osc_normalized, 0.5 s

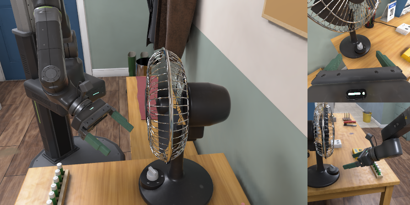R 616 -234 127, 85 17 -50, 20 -98 0, 107. Camera 1060 -638 585, -53 68 -50, 79 62 0

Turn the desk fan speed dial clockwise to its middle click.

[-0.017, 0.000, 0.019, 0.001, 0.000, -0.007, -1.00]
